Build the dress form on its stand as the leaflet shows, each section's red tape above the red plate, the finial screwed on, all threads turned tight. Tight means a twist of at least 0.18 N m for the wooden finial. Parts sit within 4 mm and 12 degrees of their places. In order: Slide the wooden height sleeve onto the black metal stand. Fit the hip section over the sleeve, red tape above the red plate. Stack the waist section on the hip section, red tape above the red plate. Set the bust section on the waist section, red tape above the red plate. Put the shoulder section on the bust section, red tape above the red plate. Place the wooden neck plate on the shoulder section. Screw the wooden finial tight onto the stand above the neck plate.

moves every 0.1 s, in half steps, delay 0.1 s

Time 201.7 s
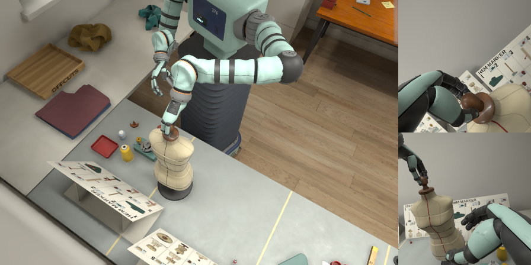C558 R471714432555556438425500434050t513508605i517571605m503570605e459742528 L478694374501600500550500587022t514478604i520441605m505445605e563644397

L499498504502606500500t499491498i499507498m500503499
L499498506501604502500t499492498i499507498
L499498506501604502500t499493498
L499498506502604500500t499490497i499511497m500504498
L498498508502604500500t500484495i499515496m500506498
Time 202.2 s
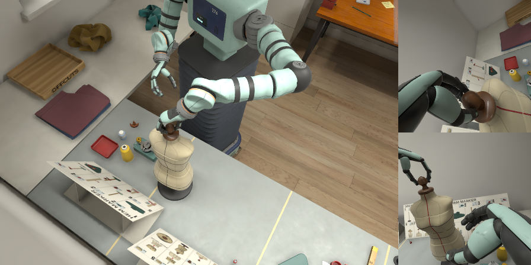C558 R471714431555556438425500434050t513508605i517571605m503570605e459742528 L478694373501600499600499506022t513477604i520440606m505446604e571652396

L498498508501606502500t502482494i499516496m500505498
L498496508502606500500t503482494m500505498
L500496508500598500500t504487496m500504499e399536495
L500498508500560500500t504494499i499505499m500501501e434528503
Lt502502502i500500501m500499502e473508502
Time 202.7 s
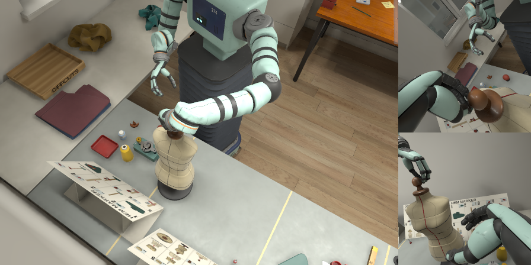C558 R471714432555556438425500434050t513508605i517571605m503570605e459742529 L477694374499600500564501423000t512462599i519452603m505453602e552662393

Lt502505503m500498502
L507494504500500500500t502505503i501500501
Lt502505502
Lt501504502i501501500
Lt502504502i500501500
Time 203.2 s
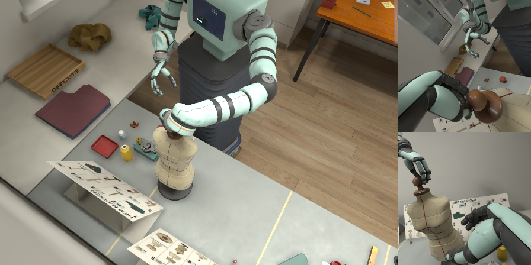C558 R471714432555556438425500434050t513508605i517571605m503570605e459742528 L478694374499600501561501420004t511466602i520449605m505451604e549663393

Lt502504501m501499501
Lt502504501
hold
Lt503504501i500499500m500499500
L505496505499496498500t503508501i500496500m500495500
L503496505499494498500t503513501i500491500m500490500e500510498
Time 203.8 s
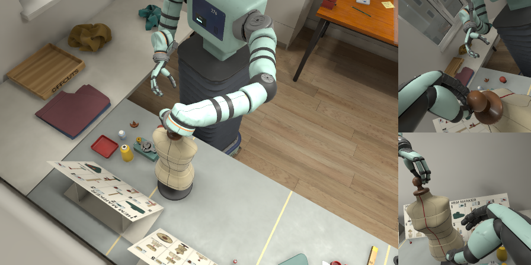C558 R471714432555556438425500434050t513508605i517571605m503570605e459742528 L477694374499600500560501420006t510468603i520449605m506450605e549663393

L503498503500494500500t503515501i500489500m500488500e498516501
L503498505500494500500t504511501i500492500e500510498
L503496505500494500500t503506500i500495499m500496500
L501496504500494500500t501502500i500499500
L497496503500494500500
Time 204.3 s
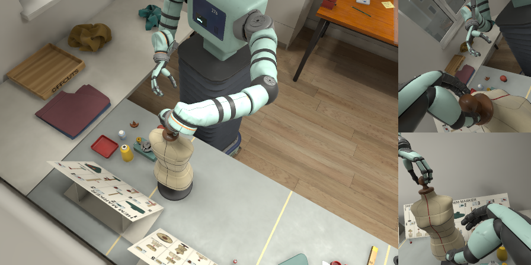C558 R471714432555556438425500434050t513508605i517571605m503570605e459742528 L478694374499600500564500423036t513485605i520436605m506437605e550665393

hold
L499498504500496500500
L501496504500482500500
L501496504500448500500
L503496503500430500500
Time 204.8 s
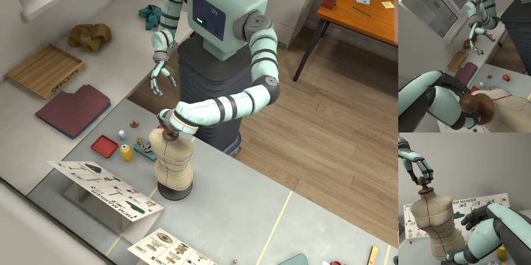C558 R471714432555556438425500434050t513508605i517571605m503570605e459742528 L478694374500600500570500429036t513485604i520437605m506437605e552665392

L503494503500456502500
L501496504
hold
hold
hold
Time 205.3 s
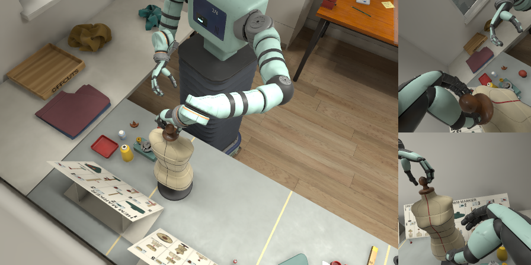C558 R471714432555556438425500434050t513508605i517571605m503570605e459742528 L478694374499600500589501455036t513485604i520437605m506437605e561665392

L501496504500500500500
L505494505
hold
hold
hold
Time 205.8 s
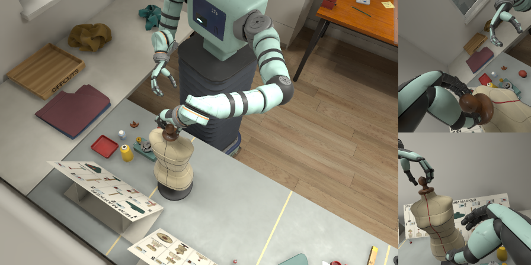C558 R471714432555556438425500434050t513508605i517571605m503570605e459742528 L478694374499600500589501455036t513485604i520437605m506437605e562665392

L495498503500502498500t500499500i500502500m500501500
L495498503500504498500t500495500i500505500m500505500
Li500505500
L499496504498504500500t499495500i500506500m500505500
L501496504498506500500t499496500m500504500
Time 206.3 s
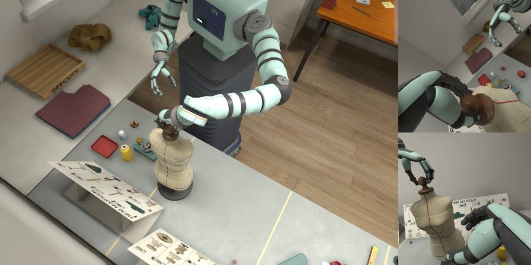C558 R471714432555556438425500434050t513508605i517571605m503570605e459742528 L477694374500600500589500454029t513482604i520441606m506440605e560665392

L501496502500504500500t499500500i500501500m500501500
L500496502500504500500t501488497i499507498m499506498
L500498502500504500500t503475492i498513496m499511495
L501498504500504500500t504468487i498517494m499515493
L501496504500510500500t503470487m500513494
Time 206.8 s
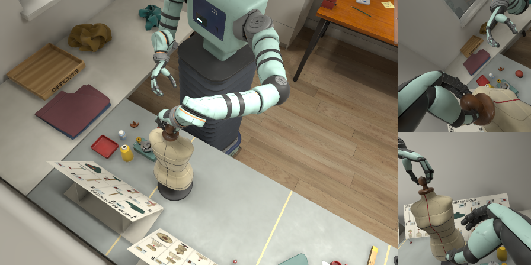C558 R471714432555556438425500434050t513508605i517571605m503570605e459742528 L477694374500600500586500450024t513479604i520443605m505443605e559665392

L499496504500542500500t503470488i498518494m500514494
L499496506500568500500t502472489i498517495m500514495
L499496506498550500500t500475491i498516495m500512496
L501496506498518500500t499479493i498513496m500510497
Lt497483495i498511497m500506498
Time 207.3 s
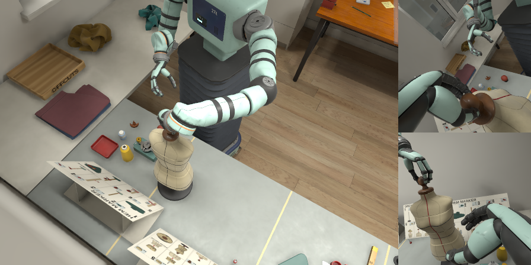C558 R471714431555556438425500434050t513508605i517571605m503570605e459742528 L477694373500600500564500423022t516478604i521443606m505445605e549665393

Lt497486496i498509498m500505498
Lt498490498i499506499m500503499
L501496504t500497499i500502499m500501499
L501494504t501500500i501500500m501500500
Lt501501500i500499500m500499500
L501494504t500501500i500498500m500499500
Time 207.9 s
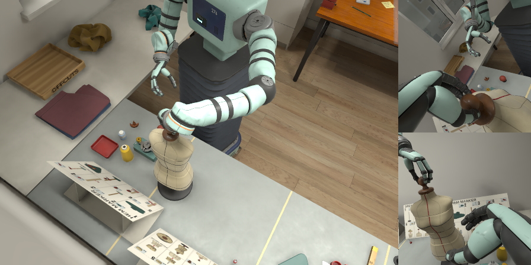C558 R471714432555556438425500434050t513508605i517571605m503570605e459742528 L477694374500600500563500422026t515480605i521441606m505443605e548665393

L501492504t500502500i500498500m500498500
L501492504t500505500i500495500m500495500
L501486504t499510500i500490500m501488500
L501474504t498514500i499486500m500484500
L503450503502496499500t498512500i499488500
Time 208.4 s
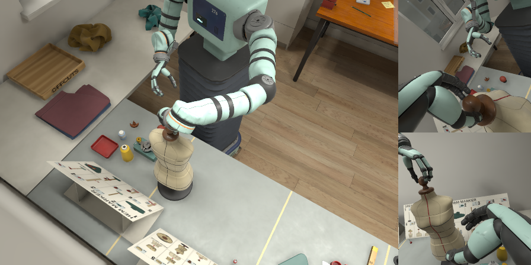C558 R471714432555556438425500434050t513508605i517571605m503570605e459742528 L478692374500600500563500422041t515487605i521434606m505434605e548665393

L510436500504492499500m500493500e487488501
L526456496509482498500e509506498
L541486491513470495500t499501500e534514494
L548500487516466493500e543516493
L548498487516468493500e542510495
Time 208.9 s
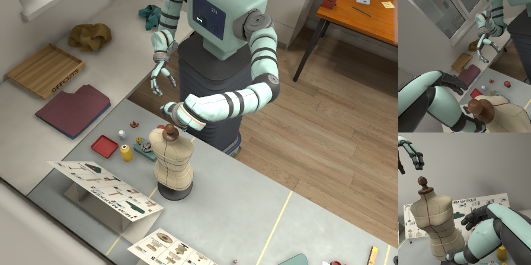C558 R471714432555556438425500434050t513508605i517571605m503570605e459742528 L484682372502600508575504434060t513497605i520424606m505425605e551663393

L546498488516468493500e546508498
L543500490516466493500e548510499
L543500490516466493500e549510501
L545500490516468493500e547508503
L548498489516468493500e546506505
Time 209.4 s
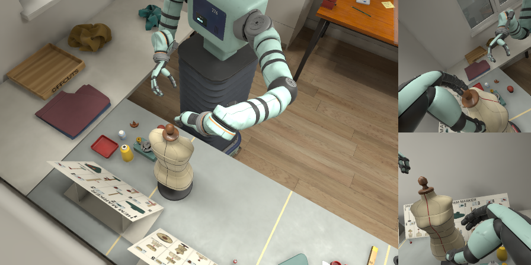C558 R471714432555556438425500434050t513508605i517571605m503570605e459742528 L497683368503597525593507463060t513497605i520424606m505425605e565666393

L548500489516466493500e548506507
L546500488516466493500e545504508
L546500488516468493500e541504509
L546500488515468495500e541502509
L545500490515468495500e544502514
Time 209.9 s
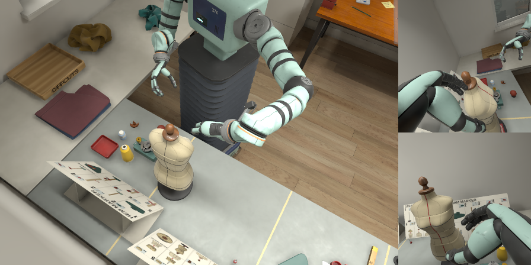C558 R471714432555556438425500434050t513508605i517571605m503570605e459742528 L510684364498592540600505495060t513497605i520424606m505425605e578667395

L547498490516468493500e542500516
L543500492516470493500e536500514
L526498496509480496500e519500506
hold
L499498504500500500500
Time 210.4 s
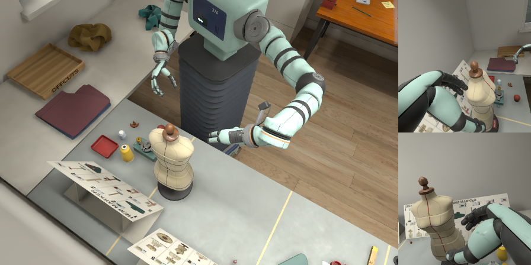C558 R471714432555556438425500434050t513508605i517571605m503570605e458742528 L520684362490587549598500520060t513497605i520424606m505425605e588667399

hold
hold
hold
hold
hold
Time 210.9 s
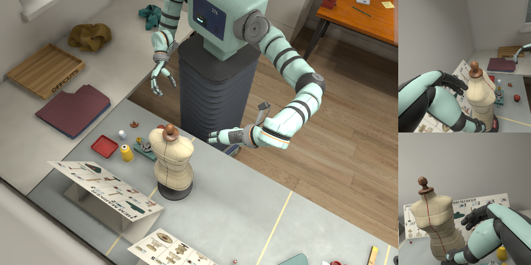C558 R471714432555556438425500434050t513508605i517571605m503570605e458742528 L519684362490587549598500520060t513497605i520424606m505425605e588667399

L501496504
hold
hold
hold
hold
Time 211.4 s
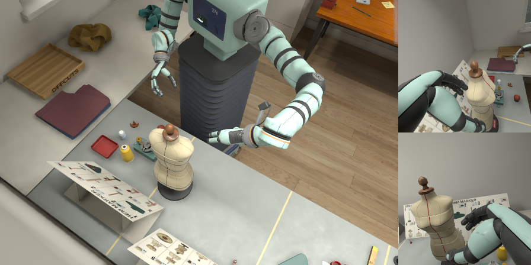C558 R471714432555556438425500434050t513508605i517571605m503570605e459742528 L520684362490587549598500520060t513497605i520424606m505425605e588667399

done
